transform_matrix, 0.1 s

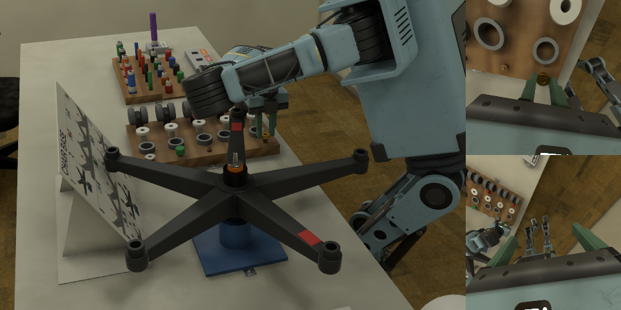R 402 -159 454, 0 0 -100, 0 -100 0, 110. L 326 137 32, -1 0 -100, -66 -75 1, 26. Base. Camera -319 1386 803, 44 -73 -52, -86 -51 0
right matrix: 1.000 0.000 0.001 0.402 0.000 -1.000 -0.001 -0.159 0.001 0.001 -1.000 0.454; gripper: 0.110
left matrix: 0.748 -0.664 -0.007 0.326 -0.664 -0.748 -0.004 0.137 -0.003 0.008 -1.000 0.032; gripper: 0.026
base: 0.000 0.000 0.000

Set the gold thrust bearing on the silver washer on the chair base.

right matrix: 1.000 0.000 0.001 0.402 0.000 -1.000 0.000 -0.159 0.001 0.000 -1.000 0.455
left matrix: 0.748 -0.663 -0.009 0.328 -0.664 -0.748 -0.003 0.149 -0.005 0.008 -1.000 0.065; gripper: 0.014
